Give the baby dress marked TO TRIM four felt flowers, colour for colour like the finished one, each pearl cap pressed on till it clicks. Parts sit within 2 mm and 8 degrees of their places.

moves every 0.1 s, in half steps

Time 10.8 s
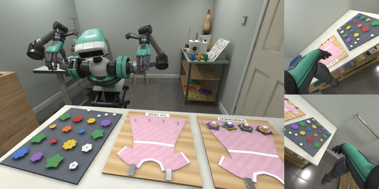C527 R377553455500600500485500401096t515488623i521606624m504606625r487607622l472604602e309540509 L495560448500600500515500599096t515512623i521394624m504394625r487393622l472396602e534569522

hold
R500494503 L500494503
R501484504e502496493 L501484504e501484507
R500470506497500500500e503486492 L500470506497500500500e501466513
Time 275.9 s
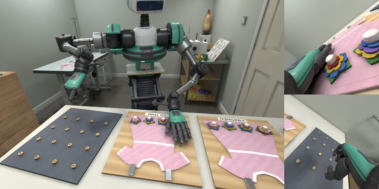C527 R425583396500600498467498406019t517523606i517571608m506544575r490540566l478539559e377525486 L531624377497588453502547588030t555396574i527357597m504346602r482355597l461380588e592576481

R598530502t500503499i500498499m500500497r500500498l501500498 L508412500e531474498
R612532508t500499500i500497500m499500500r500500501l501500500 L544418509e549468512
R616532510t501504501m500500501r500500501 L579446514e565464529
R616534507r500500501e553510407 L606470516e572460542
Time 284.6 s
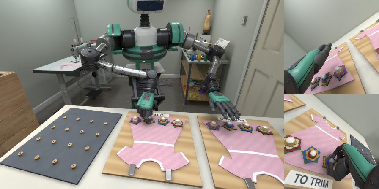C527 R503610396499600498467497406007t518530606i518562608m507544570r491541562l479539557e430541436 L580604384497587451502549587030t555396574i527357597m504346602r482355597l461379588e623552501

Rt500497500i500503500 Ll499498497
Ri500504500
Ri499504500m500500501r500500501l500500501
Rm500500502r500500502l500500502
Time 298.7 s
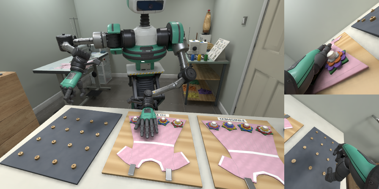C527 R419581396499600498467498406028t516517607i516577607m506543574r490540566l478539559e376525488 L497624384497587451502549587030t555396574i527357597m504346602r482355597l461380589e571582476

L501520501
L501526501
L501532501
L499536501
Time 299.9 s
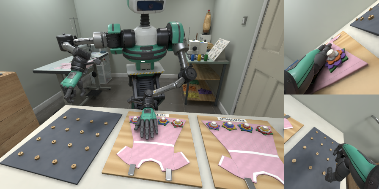C527 R419580396499600498467498406028t516517607i516577607m506543574r490540566l478539559e376525488 L497625385497589454503546589030t555396574i527357597m504346602r482355597l460379588e571582475

L500462497e510494496
L507430496e519490494
L541432489e541484497
L578462484e562484508
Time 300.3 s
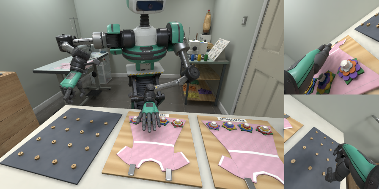C527 R419581396499600498467498406028t516517607i516577607m506543574r490540566l478539559e376525489 L502615383498588452502548587030t555396574i527357597m504346602r482355597l460379588e575580474

L603486478e573480517
L605496478e572480518
L604498477e567478519
L596502479e557478520
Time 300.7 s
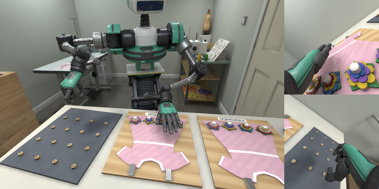C527 R419581396499600498467498406028t516517607i516577607m506543574r490540566l478539559e376525488 L523614378497587451502549587030t555396574i527357597m504346602r482355597l460379588e590576478

L573514484e538486517
L547532492
L520544498
L504538499
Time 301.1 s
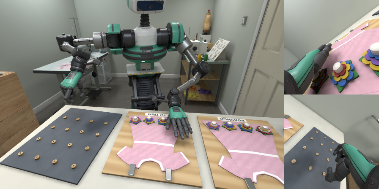C527 R419581396499600498467498406028t516517607i516577607m506543574r490540566l478539559e376525488 L531619377497587451502549587030t555396574i527357597m504346602r482355597l460379588e594574481

L499528501
L500516500
L500508500
L500508500
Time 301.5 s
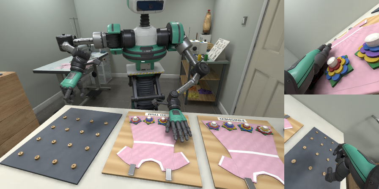C527 R419581396499600498467498406028t516517607i516577607m506543574r490540566l478539559e376525488 L531623377497587451502549587030t555396574i527357597m504346602r482355597l460379588e593576481

L501512501
L500512500
L500514500
L500518500
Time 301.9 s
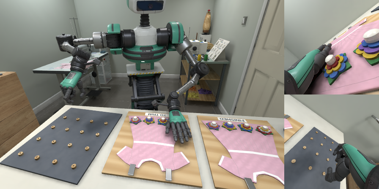C527 R419580396499600498467498406028t516517607i516577607m506543574r490540566l478539559e376525488 L531624376497587451502549587030t555396574i527357597m504346602r482355597l460379587e592576481

L500524503
L499528501l500500499
L499532501
R500502497 L499536501
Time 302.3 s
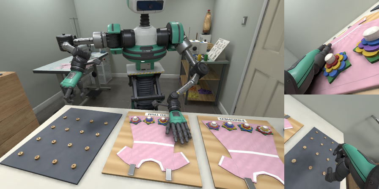C527 R419580396499600498467498406028t516517607i516577607m506543574r490540566l478539559e376525488 L531625377498588452502548588030t555396574i527357597m504346602r482355597l461380589e592577481

L499536501l499497496
hold
hold
hold
hold
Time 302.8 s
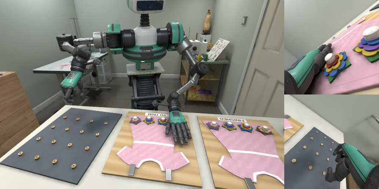C527 R419580396499600498467498406028t516517607i516577607m506543574r490540566l478539559e376525488 L531625377498588453503547588030t555396574i527357597m504346602r482355597l460379588e592576481

R519506496t500502500i500497500 L499514499l500498497e497506506
R540512496t501508500i501492500 L499490499e506498503
R571518497i500496500 L500450497e514490500
R591522500t500501500i500499500m501500498r500500499l501500499 L507414499e528478501
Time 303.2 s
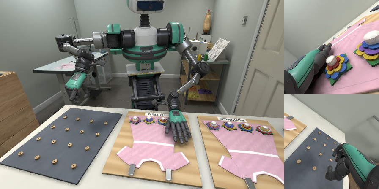C527 R424582396499600498467498406022t516521607i517572607m506543574r490540566l478539559e377526484 L531624377497589454503546589030t555396574i527357597m504346602r482355597l461380588e594575480

R604524506i500498500m501500500r500499500l501500500 L542414507e549468512
R609524508t501502500i501495500r500500501 L579442514e564462528
R610524504t501502500m500500501r500500501l500500501 L604468518e572460542
R609526502t501504500i501496501 L610478515e569456548
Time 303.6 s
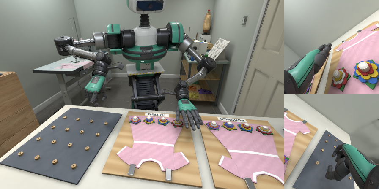C527 R448587396499600498467498406017t517523607i517568607m507543574r490540566l479539559e385528467 L544609379497587451502549587030t555396574i527357597m504346602r483355597l461380588e606568485

R607528504t500504500 L611484517e563456550
R607526504i500499500 L611482517e558452550
R607526504t500503500 L610482518e552450550
R607524504t500499499i500498499m500500499r500500499l500500499 L606482516e545452548
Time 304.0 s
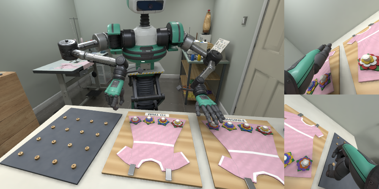C527 R470593396499600498467498406012t517527607i518566608m506543574r490540567l479539560e399531451 L567606382497587451502549587030t555396574i527357597m504346602r482355597l461380588e618558495

R607524504t500499499m500500498r500500498l500500498 L584486514e533460538
R606526505i500499500m500501500r500500499l501500500 L560490512
R603532505t500501500i500499500m500500499r500500499l501500499 L532494505
R596536503m500500499r500501499
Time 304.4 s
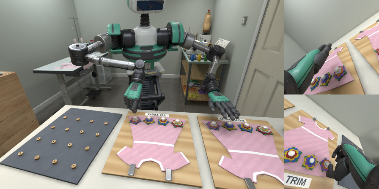C527 R489597397499600498467498406013t517526606i518565607m506544573r490540565l479539559e417536439 L580603384497587451502549587030t555396574i527357597m504346602r482355597l461380588e623552501

R573534503i500501500m500500501r500500501l500500501
R549528503t501501500
R524518502
hold
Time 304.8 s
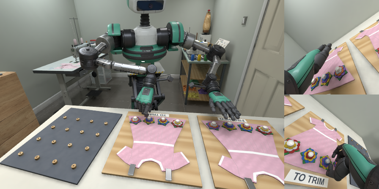C527 R503604397499600498467497406012t518528606i518565608m506544574r490540566l479539560e429540436 L580604384497587451502549587030t555396574i527357597m504346602r482355597l461379588e623552501

hold
hold
hold
hold
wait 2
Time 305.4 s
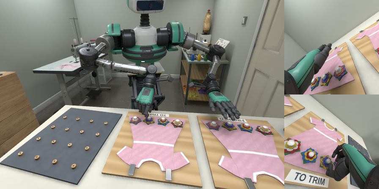C527 R503604397499600498467497406011t518528606i518566608m506544574r490540566l479539560e429540436 L580604384497587451502549587030t555396574i527357597m504346602r482355597l461379588e623552501

R500510497
R502522493
R502530493
R500528497
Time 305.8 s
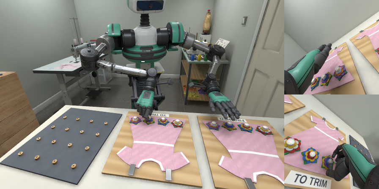C527 R503609396499600498467497406011t518528606i518566608m506544574r490540566l479539560e430541436 L580604384497587451502549587030t555396574i527357597m504346602r482355597l461379588e623552501

R500518500
R499508501
hold
R500500500t500502500i500497500
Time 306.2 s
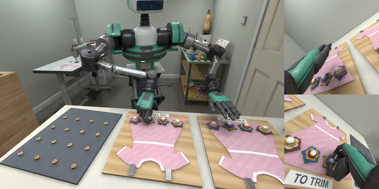C527 R503611396499600498467497406011t518528606i518566608m506544574r490540566l479539560e430542436 L580604384497587451502549587030t555396574i527357597m504346602r482355597l461379588e623552501

Rt500505500i500495500
hold
Ri501495500
Rt500498500i500499500
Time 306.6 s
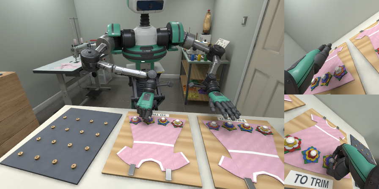C527 R503611396499600498467497406006t518532606i518562608m506544574r490540566l479539560e430542436 L580604384497587451502549587030t555396574i527357597m504346602r482355597l461379588e623552501

Rt500499499i500499499m500500498r500500498l500500498
Rm500500497
Rt500502499i500498499r500500497l500500498
Rt500502500m500500498r500501498l500501498
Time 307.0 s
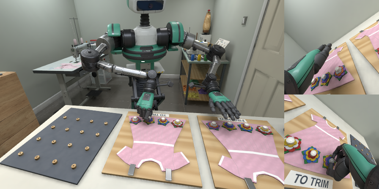C527 R503611396499600498467497406006t518531606i518561607m507544571r490540564l479539558e430542436 L580604384497587451502549587030t555396574i527357597m504346602r482355597l461379587e623552501

Ll500500499
hold
hold
R500496500 Ll499497496
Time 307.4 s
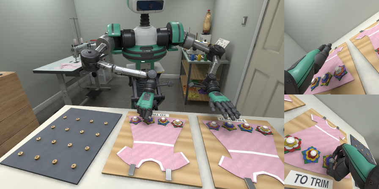C527 R503610396499600498467497406006t518531606i518561608m507544571r490541563l478540556e430542436 L580604384497587451502549587030t555396574i527357597m504346602r482355597l461381590e623552501

R500494500
hold
R499498501
hold
